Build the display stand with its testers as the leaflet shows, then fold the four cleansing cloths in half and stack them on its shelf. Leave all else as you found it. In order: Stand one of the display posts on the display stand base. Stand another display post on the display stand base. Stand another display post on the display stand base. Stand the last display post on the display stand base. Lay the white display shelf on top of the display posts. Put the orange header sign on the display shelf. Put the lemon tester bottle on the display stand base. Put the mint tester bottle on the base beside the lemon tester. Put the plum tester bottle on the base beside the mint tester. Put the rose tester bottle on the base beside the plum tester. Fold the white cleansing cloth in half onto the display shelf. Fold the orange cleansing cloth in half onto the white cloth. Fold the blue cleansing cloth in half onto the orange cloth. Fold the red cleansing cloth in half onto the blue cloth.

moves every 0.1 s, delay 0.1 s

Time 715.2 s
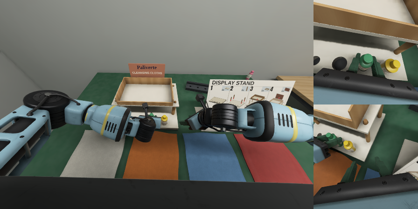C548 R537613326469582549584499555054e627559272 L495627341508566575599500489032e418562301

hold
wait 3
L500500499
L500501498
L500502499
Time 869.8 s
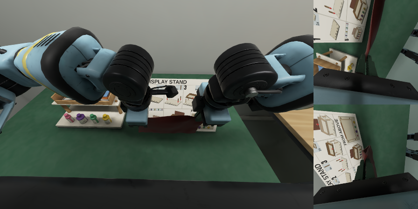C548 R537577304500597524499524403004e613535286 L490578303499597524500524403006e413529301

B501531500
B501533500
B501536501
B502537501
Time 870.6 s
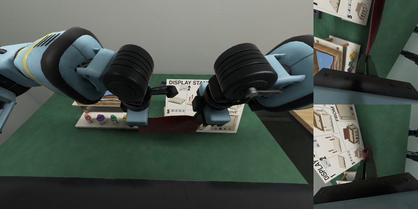C548 R537577304500597524499524403004e613535286 L490578303499597524500524403006e414529301

B501537501
B501536501
B502535501
B502533500
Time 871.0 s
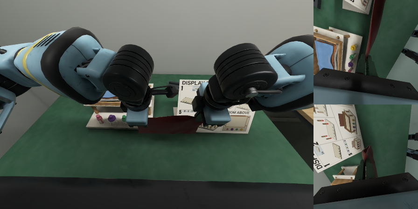C548 R537577304500597524499524403004e613535287 L490578303499597524500524403006e414529301

B501530500
B501527500
B501524501
B501521500
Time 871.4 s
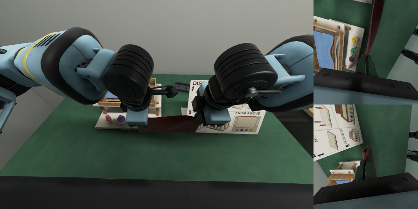C548 R537577304500597524499524403004e613535287 L490578303499597524500524403006e414529301

B500517500
B500513500
B500509500
B501505500
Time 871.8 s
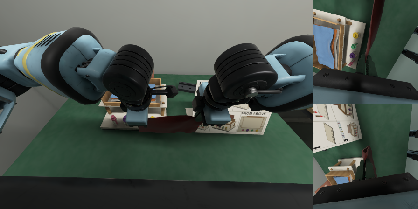C548 R537577304501597524499524403004e614535287 L490578303500597524500524403006e414529301

hold
hold
hold
hold
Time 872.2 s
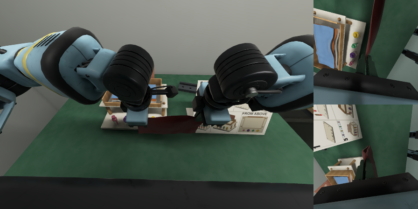C548 R537577304500597524499524403004e613535286 L490578303499597524500524403006e413529301

hold
hold
hold
hold
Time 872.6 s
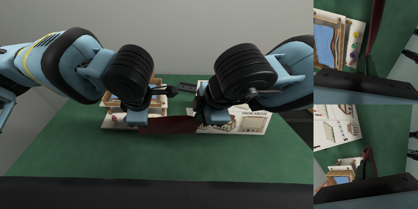C548 R537577304500597524499524403004e613535286 L490578303499597524500524403006e414529301

hold
hold
hold
hold
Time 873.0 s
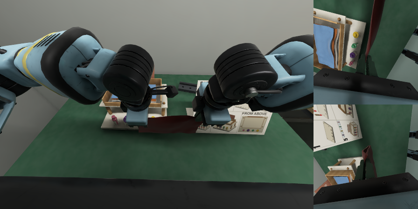C548 R537577304500597524499524403004e613535286 L490578303499597524500524403006e414529301

hold
hold
hold
hold
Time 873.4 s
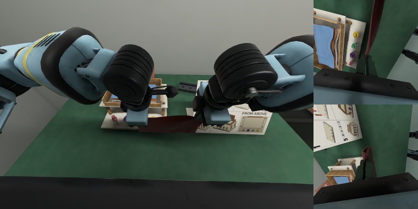C548 R537577304500597524499524403004e613535287 L490578303499597524500524403006e414529301

hold
hold
hold
hold
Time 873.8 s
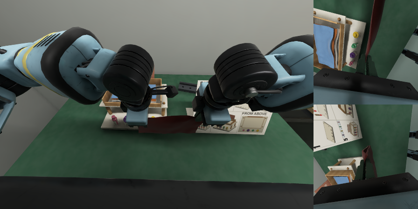C548 R537577304500597524499524403004e613535287 L490578303499597524500524403006e414529301

hold
hold
hold
hold
hold
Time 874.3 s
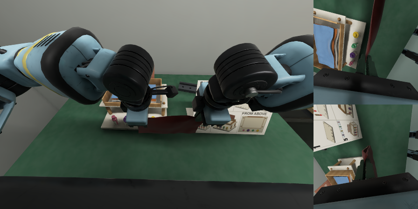C548 R537577304500597524499524403004e613535287 L490578303499597524500524403006e414529301

hold
hold
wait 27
R495498505501500500500 L495498505501500500500
R489496511502500500500 L489496511502500500500
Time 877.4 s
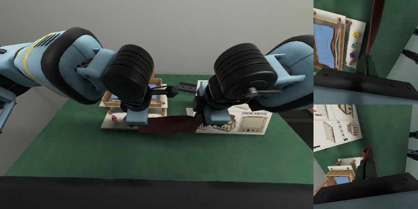C548 R537577304500597524499524403004e613535287 L490578304499597525499525403006e413529301

R482494517503500500500 L482494517503500500500
R478493521505500500500 L477493521504500500500
R476492523505500500500 L476492524505500500500
R476491524505500500500 L476491524505500500500
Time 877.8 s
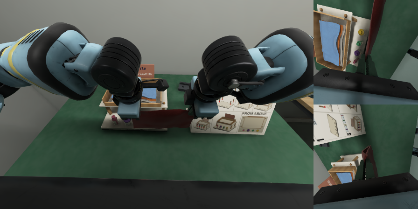C548 R529575312501596529499529404004e604533292 L482575311499596529500529404006e403529297

R476491524505500500500 L476491524504500500500
R476492523505500500500 L476491524504500500500
R476492523505500500500 L476492523505500499500
R476491524505500500500 L476492524505501499500
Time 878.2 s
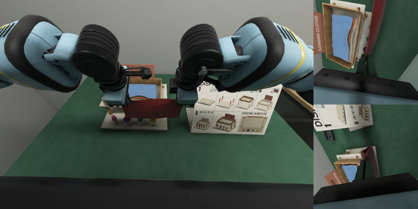C548 R519571322501594535499535406004e593531297 L471571322500594535499535406006e394530292

R475491524505500500500 L476492524505501500500
R475492524506500500500 L476491524505500500500e483497487
R476492524506499500500 L476491525504500500500e485498488
R478492525505499501500 L477492525504500500500
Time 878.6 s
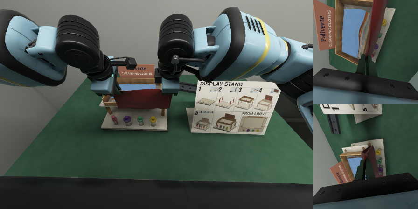C548 R508568332501591541499541409004e582528300 L461568332501591542499542409006e386530287

R480493527505500501500 L479494528505500500500
R482495529505500500500 L482495529505500500500
R485496531505500500500 L485496531505500500500
R487498532505500500500 L488497533505500500500
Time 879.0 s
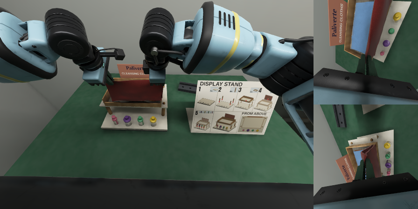C548 R499565344501588547499547412004e573527301 L452565345501588547499547412006e383531285

R490500533505500500500 L490499534505500500500
R492501535505500500500 L492500534505500500500
R494502535505500500500 L494501534504500500500e507500506
R494502535505500500500 L494502535504500500500
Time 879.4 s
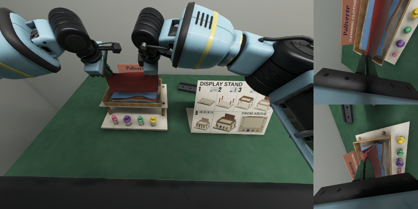C548 R495565359501585553499553415004e565528302 L448565359501585553499553415006e386533287

R495503534504500501500 L495502535504500500500
R496505534504500501500 L496505534504500500500
R498509533 L498508533
R499511532 L499510531
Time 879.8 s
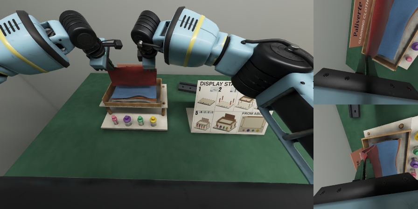C548 R493567373501582557499557418004e557531302 L446567374500582557499557418006e391535291

R500511526 L501510525
R501508518 L501507518
R501504509 L500503509
hold
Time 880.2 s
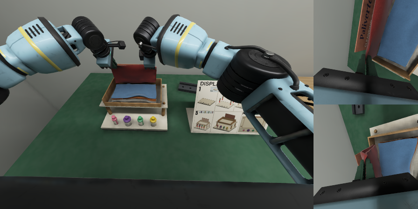C548 R493571383501582557499557418004e551533302 L446571384500582557499557418006e395536294

R500500500 L500500500
hold
hold
hold
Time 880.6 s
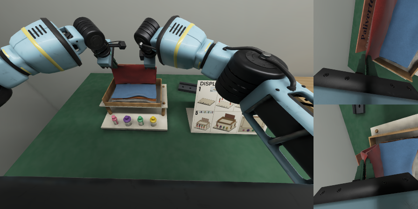C548 R493571383501582557499557418004e552533302 L446571384500582557499557418006e395536294

hold
hold
hold
hold
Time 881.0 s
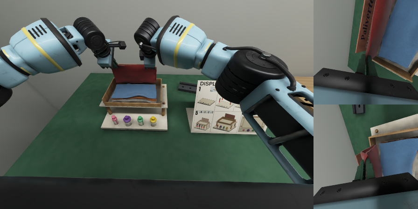C548 R493571383501582557499557418004e551533302 L446571384500582557499557418006e395536294

hold
hold
hold
hold
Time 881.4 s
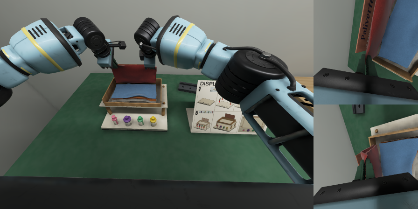C548 R493571383501582557499557418004e551533302 L446571384500582557499557418006e395536294

hold
hold
hold
hold
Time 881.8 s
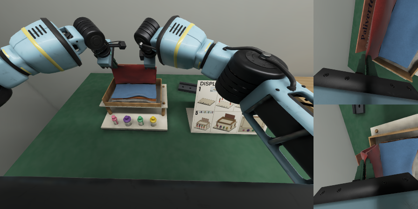C548 R493571383501582557499557418004e552533302 L446571384500582557499557418006e395536294

hold
hold
hold
hold
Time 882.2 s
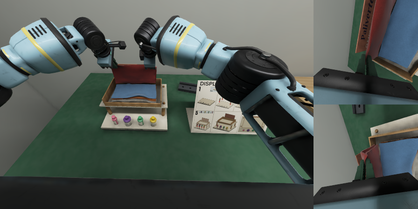C548 R493571383501582557499557418004e552533302 L446571384500582557499557418006e395536294

hold
hold
hold
hold
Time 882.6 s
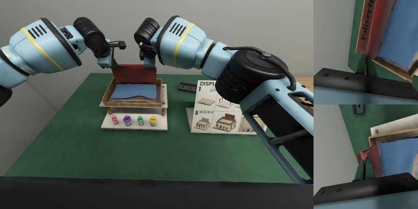C548 R493571383501582557499557418004e552533302 L446571384500582557499557418006e395536294

hold
hold
R500502499 L501502499
R501505499 L502505498500500499500
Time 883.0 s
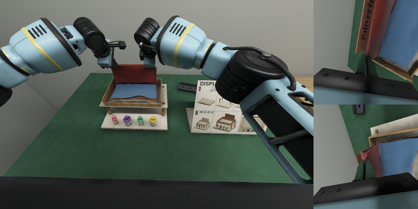C548 R493571383501582557499557418004e552533302 L446571384500582557499557418006e395536294

R502509497 L502509496
R502510495 L502510495e496501498
R501509493 L502510492
R501508491 L501508490
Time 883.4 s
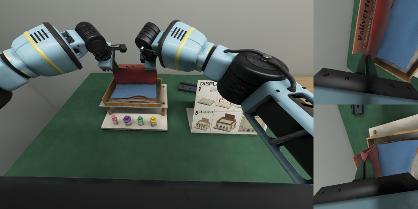C548 R494574381501582557499557418004e555535302 L447574382501582557499557418006e394537293

R500507489 L500508489
R500508489 L499508489
R500508489 L500508490
R500508489 L500508489
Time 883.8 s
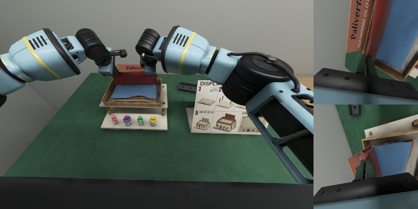C548 R494577377501582557499557418004e559536303 L447578377501582558499558418006e391539291

R500508489 L500508489
R500508490 L500508489
R499508490 L500508490
R500508490 L500508490
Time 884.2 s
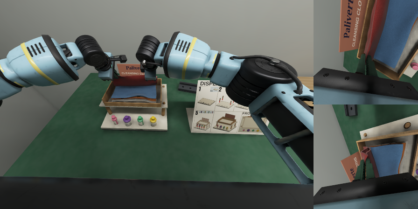C548 R494581372501582557499557418004e561538303 L447581372501582557499557418006e388541289

R500508490 L500509490
R500509490 L500509490
R500509490 L499509490
R500508489 L499509489
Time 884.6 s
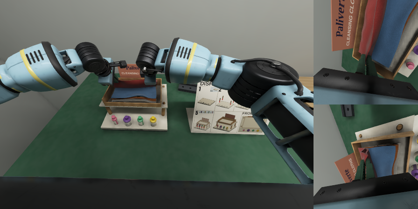C548 R494585368501582557499557418004e564539303 L447585368501582558499558418006e385542287

R500508489 L500509489
R500509490500500499500 L500508490
R500509491 L500509490
R499509491 L500509491
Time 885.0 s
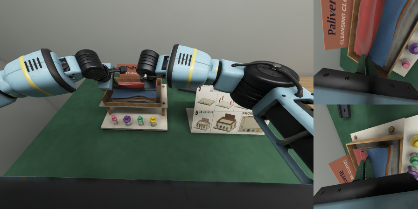C548 R494588363501582557499557418004e565541303 L447588364501582558499558418006e383544286

R500509490 L500509490
R500509490 L500509490e496500496
R500509490 L500510490
R500509490 L500509491
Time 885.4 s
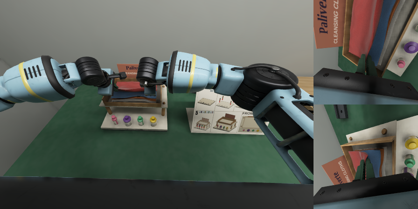C548 R494592359501582557499557418004e567543303 L447593360501582557499557418006e382545284

R500510491 L500510491
R500509492 L500509491
R500507493 L500507493
R500505495 L500505495
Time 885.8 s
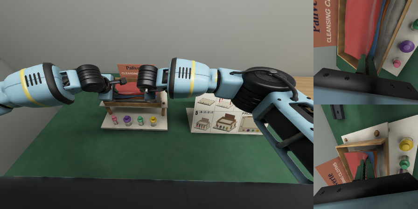C548 R494596355501582557499557418004e568545303 L447597356501582557499557418006e380547283

R500503497 L500503497
hold
hold
hold
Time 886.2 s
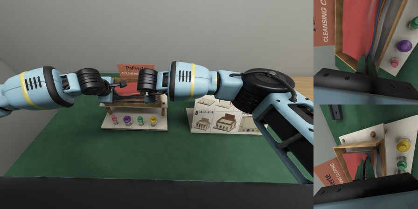C548 R494597354501582557499557418004e568545303 L447598355501582557499557418006e380547282

R499498500500500501516 L500498500500500500514
R499497500 L499497499
hold
hold
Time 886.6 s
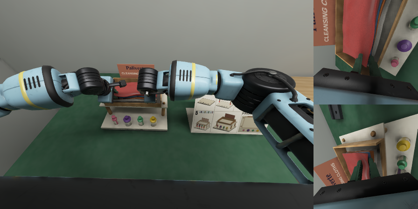C548 R494597354500582557499557418020e568545303 L446597355501582557499557418020e380547282

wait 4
R500498497 L500498498
R500495495 L500495496500499501500
R500492492501500500500 L500492493
R500491490 L501490490
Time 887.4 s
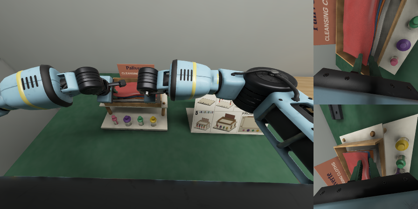C548 R494595352500582558499558418020e569544303 L446595353500582558499558418020e379546282

R500489489 L500489490
R500488490500500500504 L500489490499500500504
R500489491 L500489491
R500489491500500499504 L500489491500500500504
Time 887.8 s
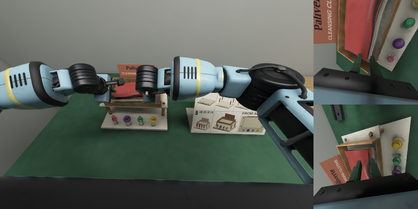C548 R494590348500581558499558419024e570541303 L446590349500582557499557418024e378544281

R500488492 L500488492
R500488492 L500488492
R500490494 L500490493
R500493495 L500493495
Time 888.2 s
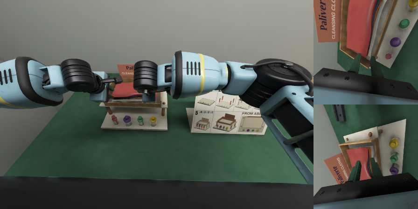C548 R494585345501581558499558419028e570538303 L447585345500582557499557418028e377542280

hold
L499499500500500500503
hold
hold
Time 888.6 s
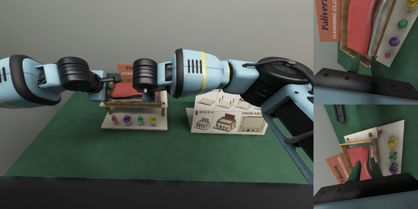C548 R494584344501581558499558419028e570538303 L446584345500582557499557418031e376542279

hold
hold
R503499491497500500510e505495499 L499500491498500500508
R506498480495500501527 L496499479495500500525
R510497468493500501500 L493498467493500500500
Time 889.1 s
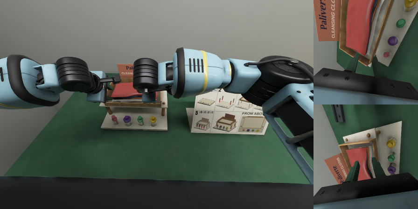C548 R495584340501583555499555417052e572537303 L446584341500584555499555416053e375542278

R514499459490500500518 L491499459491500501518e487494485
R520500458489500500500 L489501459490501500500e488493483
R525502461488500500513 L488503462489501500512
R531505466488500500500 L489505468488500500500
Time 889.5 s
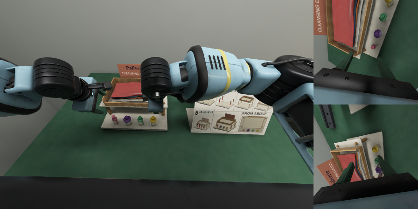C548 R503584323500591542499542409082e580537302 L441584324501590543499543410082e370539270

R535506469489500500511 L490505473488500500511
R537507472489500500500 L490506476489500500500
R537508473489500500511 L488507476489500501512
R538508473489500499500 L488508477489500501500
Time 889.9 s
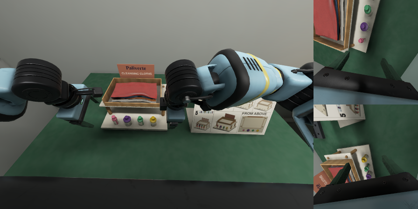C548 R518587311499596527499527404104e595540297 L436587313500596527499527404105e366540265

R537507474489500499506 L488507478489500500505
R530506478491500500500 L490506481491500500500
R522505484493500500500 L494504486494500500500
R511503492 L497502493
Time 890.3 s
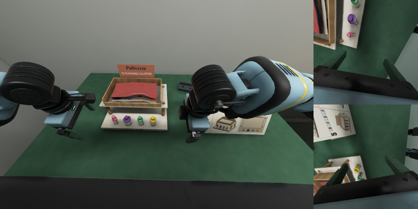C548 R531589301499599515499515401110e608543291 L432589305500599515498515401110e364541261

hold
R500500500
hold
hold
hold
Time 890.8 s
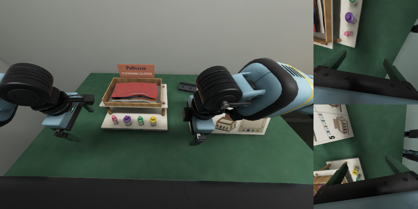C548 R532589301500599514499514401110e609543290 L432589304500599514498514401110e364541261

R493499506500501500493
R485497512501501500478e485494509
R475495519502500500500
R469493524503500500483
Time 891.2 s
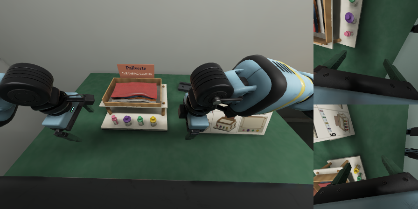C548 R526588305500599515498515401088e603541294 L432589304500599514498514401110e363541261

R466493526503500500500
R466492527503500500484
R467493526503500500500
R467493526504500500484
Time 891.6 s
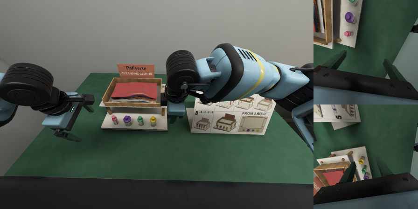C548 R511585317500598519498519402058e588539300 L432589304500599514498514401110e364541261

R466493527504500500500
R466492527504500500485
R467493527 L500500500499500500500
R468495529503500501490
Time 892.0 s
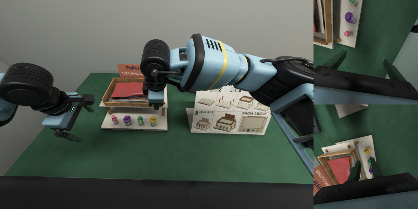C548 R497582328501597523498523403029e572537303 L432589304500599514499514401110e364541261

R472498533 L500500500500500500500
R476501535501500500492
R477503537
R478505537501500500495
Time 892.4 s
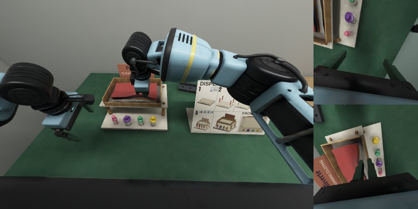C548 R486582343501597524498525403012e557536303 L432589304500599514499514401110e364541261

R480509535
R483514531
R490518519
R496519507
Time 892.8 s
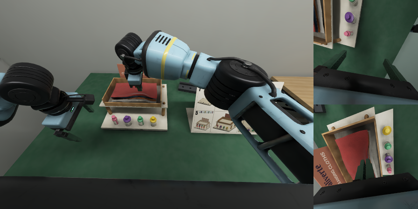C548 R479587355501597525498525403003e544539301 L432589304500599514499514401110e364541261

R500513501
hold
hold
hold
